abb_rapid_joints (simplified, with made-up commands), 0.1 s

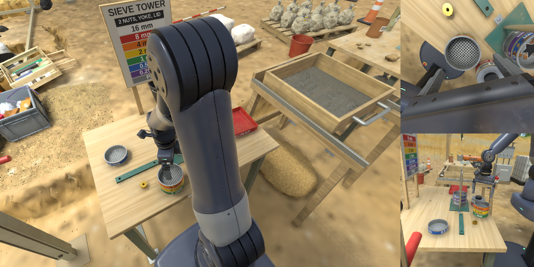R joints 2 29 110 0 41 -60, 405 -10 149, 0 0 -100, 85 -53 0, 110. Torso joints 516. Base. Camera 5 112 779, 55 -35 -75, -54 -84 0
MoveAbsJ [1.7,28.7,110.4,-0.2,41.1,-59.5], v10, fine, tool0;
g_MoveTo 110.0;
Set_torso [516.5];
Set_base [0.0,0.0,0.0];

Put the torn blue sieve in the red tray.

MoveAbsJ [7.2,30.6,104.6,-0.3,45.2,-65.0], v300, fine, tool0;
Set_base [-0.1,0.0,0.0];
